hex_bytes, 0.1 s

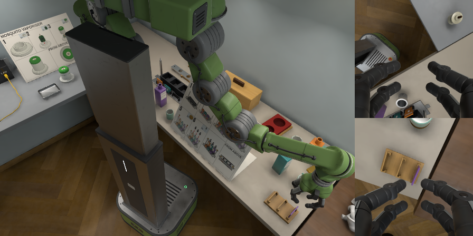R 446 881 390, 0 100 1, 89 1 -45, 21, tips 18 -18 146, 18 18 147, -18 18 146, -18 -18 146. L -440 795 1156, 0 100 0, -13 0 99, 39, tips 18 28 147, 18 -28 147, -18 -28 147, -18 27 147. Base. Camera 1039, -1 75 66, 100 1 0

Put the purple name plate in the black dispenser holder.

7F88078FB8087FF978D5E800800800800800800800800800800800800800800800800800800AE9800800800800800800800800800800800800800800800
